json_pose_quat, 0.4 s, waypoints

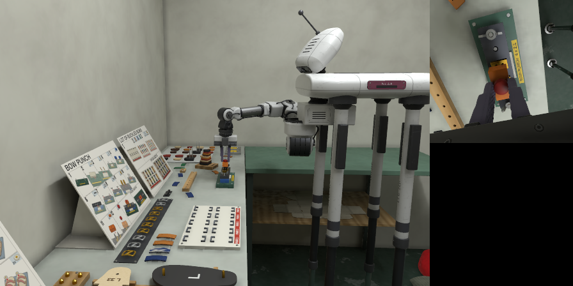R 570 -175 116, 1 0 -100, -100 0 -1, 20. Base. Camera 481 1518 516, 8 -98 -18, -100 -8 -1
{"arm": {"position": [0.570, -0.175, 0.116], "rotation": [0.003, -0.706, 0.708, -0.002], "gripper": 0.020}, "base": [0.000, 0.000, 0.000]}

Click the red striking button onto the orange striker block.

{"arm": {"position": [0.570, -0.175, 0.114], "rotation": [0.002, -0.709, 0.705, -0.003], "gripper": 0.032}}
